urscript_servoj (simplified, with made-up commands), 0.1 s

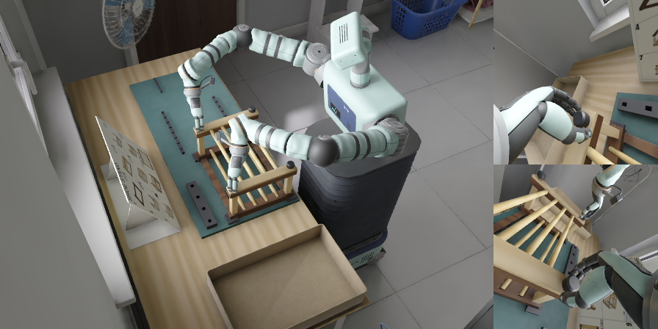R joints 95 68 -76 78 147 -75 -28, 599 -217 203, 0 -1 -100, 29 96 -1, 33, tips 13 17 104, 18 62 106, 4 62 106. L joints 118 35 -97 79 123 -119 162, 600 92 205, 0 0 -100, -53 -85 0, 33, tips 12 -16 104, 18 -62 105, 3 -63 105. Torso joints 187. Base. Camera 1005 1002 1489, -29 -58 -76, -90 43 1
right: servoj([1.6665, 1.1853, -1.3321, 1.3565, 2.5602, -1.3100, -0.4865])
right: rq_move(151)
right: set_thumb([0.013, 0.017, 0.104])
right: set_index([0.018, 0.062, 0.106])
right: set_middle([0.004, 0.062, 0.106])
left: servoj([2.0634, 0.6194, -1.6887, 1.3714, 2.1414, -2.0744, 2.8316])
left: rq_move(150)
left: set_thumb([0.012, -0.016, 0.104])
left: set_index([0.018, -0.062, 0.105])
left: set_middle([0.003, -0.063, 0.105])
set_torso([0.187])
set_base([0.000, 0.000, 0.0000])

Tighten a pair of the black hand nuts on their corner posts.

right: servoj([1.6606, 1.1727, -1.3219, 1.3370, 2.5868, -1.3419, -0.5172])
right: rq_move(152)
right: set_thumb([0.013, 0.016, 0.104])
right: set_index([0.018, 0.061, 0.106])
left: servoj([2.0756, 0.6064, -1.7078, 1.3562, 2.1700, -2.0897, 2.8676])
left: rq_move(149)
left: set_thumb([0.013, -0.017, 0.104])
set_base([0.000, 0.000, 0.0001])
